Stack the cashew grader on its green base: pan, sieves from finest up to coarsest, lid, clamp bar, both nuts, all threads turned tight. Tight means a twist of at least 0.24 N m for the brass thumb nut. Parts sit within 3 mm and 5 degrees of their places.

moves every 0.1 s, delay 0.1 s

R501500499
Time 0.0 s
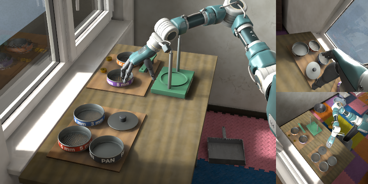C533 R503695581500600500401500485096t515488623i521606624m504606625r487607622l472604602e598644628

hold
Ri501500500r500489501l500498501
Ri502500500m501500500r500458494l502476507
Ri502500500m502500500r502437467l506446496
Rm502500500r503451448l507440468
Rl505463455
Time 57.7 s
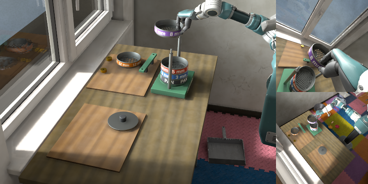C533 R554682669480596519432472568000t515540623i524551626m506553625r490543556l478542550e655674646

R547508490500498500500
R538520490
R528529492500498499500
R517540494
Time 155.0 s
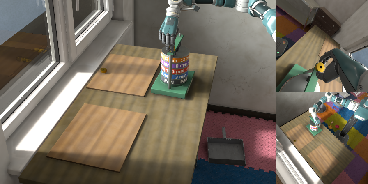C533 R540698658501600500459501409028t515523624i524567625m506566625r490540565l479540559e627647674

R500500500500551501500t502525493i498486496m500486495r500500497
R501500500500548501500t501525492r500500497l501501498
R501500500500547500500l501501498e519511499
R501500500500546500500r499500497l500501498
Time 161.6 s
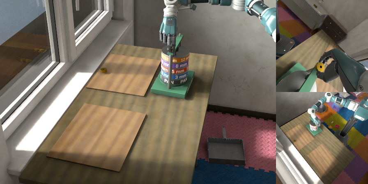C533 R540698658501600500478500402027t514524624i524566625m506566625r490540564l479540558e621644673

R500499500500553501500i498485496r500500497l501501498
R500499500500551501500r500500497l501501498
R501499500500549501500i497486496m499487495r500500497l500501498
R501499500500547501500
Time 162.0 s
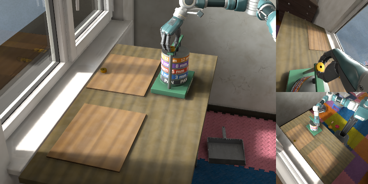C533 R540698658501600500417500444026t515524624i525566625m507565625r490540561l479540555e639653676

R501500500500546500500r500501497l500500498e510508499
R501500500500547500500
R501499500500549500500l500501498
R501500500500550500500
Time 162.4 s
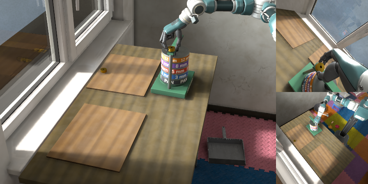C533 R540698658500600499400500507026t515524624i524566625m506565625r491541557l479541553e644656676

R501500500501552500500r499501499l500501499
R501500500501554500500
R501500500500556500500
R501500500500556500500m500488495r500502499e449476488
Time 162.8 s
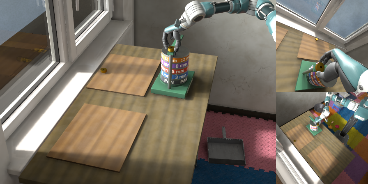C533 R540698658500600499431501572026t515524624i524566625m506565625r490542556l478542551e634650676

R501500500500556500500
R502500500500556499500
R502500500500557499500e454486480
R502500499500557499500
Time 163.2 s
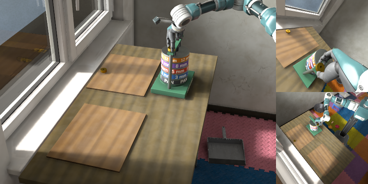C533 R540698659499600499503501600026t514524624i524565625m506565625r490543556l478542551e614642670

R502500499500556500500e464491480
R502500499500553500500e471487481
R502499499500536500500
R501499499499516500500
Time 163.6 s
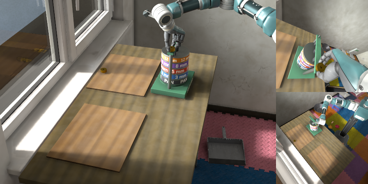C533 R540698658500600500572500569026t514524624i524565625m506565625r490543556l478542551e600638662

R501500499499504500500
hold
Rt504521494i498489497m500490496
Rt501508499i499496499m500496499
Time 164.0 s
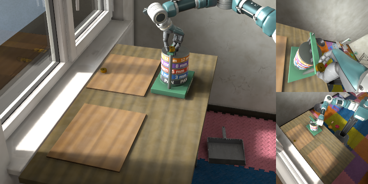C533 R540698658500600500582500558026t514524624i524565625m506565625r490543556l478542551e598637661

R500500498500499500500t500499500i500501500m500501500
Rt500499500i500501500m500501500
R500500498500497500500t500499500i500501500m500502500
R501500499500484500500t500498500i500501500
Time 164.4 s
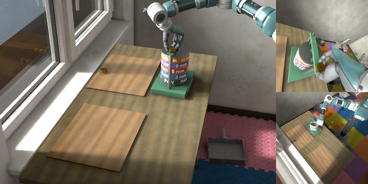C533 R540698658500600500581500559030t514522624i524568626m506567626r490543556l478542551e598637660

R501501499500467500500t500495500i500505500m500505500r500499501l500500501e515498509
R502501499500453500500t501496500i500507499m500507499r500498504l501498503
R501500499500446500500t501498500i500505500l501497504
R502500499500444500500t501500500m501502500r500498506l500499504e539508520
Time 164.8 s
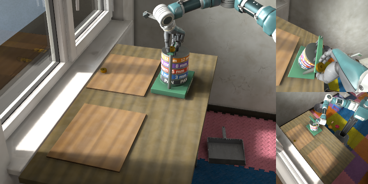C533 R540698658500600500551500586039t514519624i524572625m506572626r490542557l478541552e603637664

R502500499500443500500t501501500r500500504l500500503
R501500498500443500500r500500504l500500503
R501500499500443500500r500500502
R501499499500443500500r500500502l500500502
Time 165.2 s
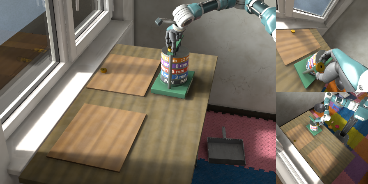C533 R540698658500600500472501596041t515519624i524575626m507575626r490541563l478540557e621643672

R502500500500443500500r500500502
R502500500499445501500l501500501
R501500500499448501500
R501500500499451501500
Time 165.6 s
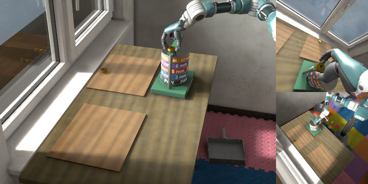C533 R540698658501600500411501546040t515519624i524575626m507575626r490541566l478540559e640654676

R501500500499453500500l500499500
R501500500499454500500
R500500500500454501500
R501500500500453501500
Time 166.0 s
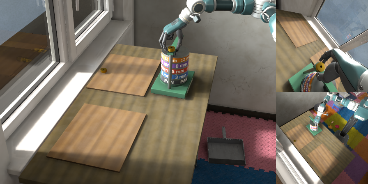C533 R540698658501600500402501480040t515519624i524575626m507575626r490541566l479539559e644656676

R501500499500450500500
R501500499500447500500
R500500499500445500500
R501500499500443500500e446476487
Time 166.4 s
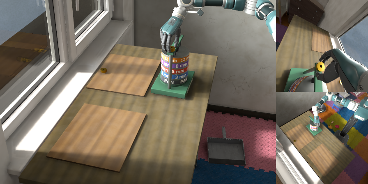C533 R540698658501600500439500421040t515519624i524575626m507575626r490541566l479539559e633650676

R501500498500442500500
R501499498500442500500
R501501498499457500500
R501501498500479500500
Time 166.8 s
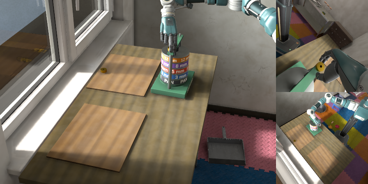C533 R540698658500600500515500401040t515519624i524575626m507575626r490541566l479539559e611642669

hold
R503500499501499499500
hold
R501500499500500500500
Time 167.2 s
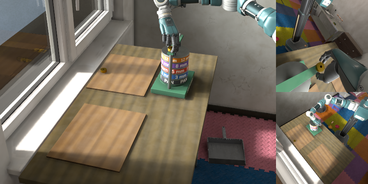C533 R540698658500600499534500406040t515519624i524575626m507575626r490541566l479539559e607642666

Ri500498500m500499500
Rt500505500i500494500m500494500
R501500498i500494500
R501500498500501500500t500505500i500494500m500494500
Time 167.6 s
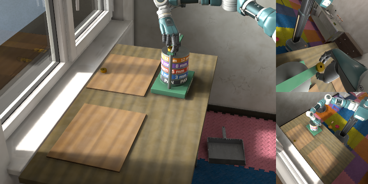C533 R540698658500600499534499406037t515520624i524572626m507573626r490541566l479539559e607642666

Rt500499500i500493500m500494500
R502500498500504500500i500498500m500497500
R501500499500510500500t501511498i499495498m499495498r500500499e507498503
R501501500501522500500t502523494i498491497m499492496r500500497l501500498
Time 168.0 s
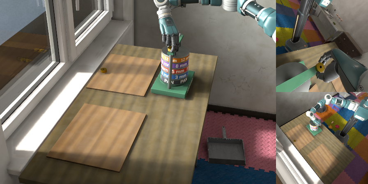C533 R540698657500600499531499405031t515521625i524566626m507567626r490541566l479539559e607642667

R500500499501536500500t503529491i498488496m499488494
R501500499500547501500i498487496r500500497l501501497
R501500499500553501500i498486496m500487495r500500497
R501500499500554501500t502526492l500500498
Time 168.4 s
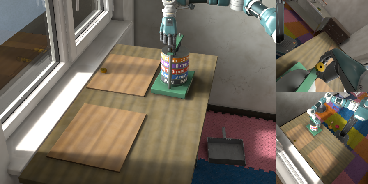C533 R540698658500600500486500401027t515525624i524566625m506566625r490541563l479539557e619644672

R500500499500554500500r500500497l500500498
R500500500500552500500
R500500500500549501500t506527491r500501497l500501498
R500499500500547501500e524512500
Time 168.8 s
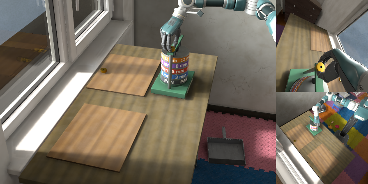C533 R540698658501600500421501438026t511525624i525565625m506566625r490541560l479540554e638653676

R500499501500547501500t510527492r499501498l500501498
R501501499500494500500
hold
Rr500501499l500501499
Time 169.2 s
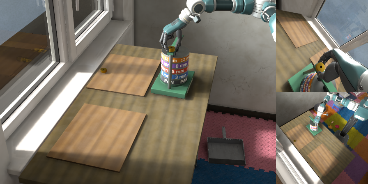C533 R540698658501600500402501480026t513525624i525566625m506566625r490542557l478541552e644655676

hold
Rt501527491i497486495m500490496r500501499
R502501497500502500500
R502500497500511500500
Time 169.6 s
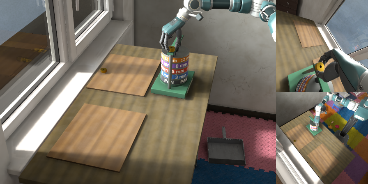C533 R540698658500600500407500463026t517524624i524566625m506565625r490543556l478542551e642655676

R502500496500522500500
R501500497500529500500
R501500498500530500500
R501500498500521500500
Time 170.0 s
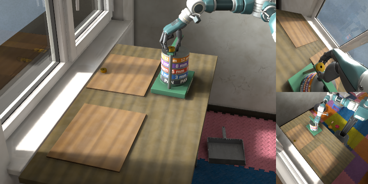C533 R540698658500600500400500492026t511525624i524565625m506567625r490543556l478542551e644655676

Rt510526492i497487496m500487495
R501500499500503500500t512526492
hold
Rt513527491
